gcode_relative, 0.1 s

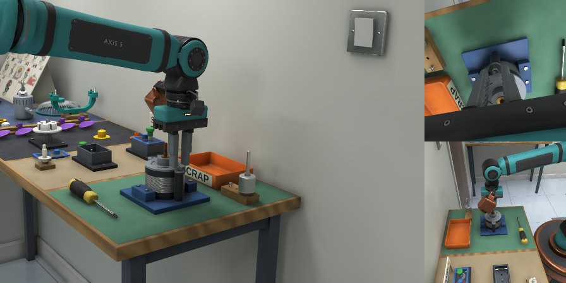R 648 -154 104, 0 0 -100, -94 33 0, 20. Camera -278 -803 442, 83 51 -25, 53 -85 4

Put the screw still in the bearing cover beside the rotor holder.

G91 G1 X0.1 Y0.1 Z-0.7
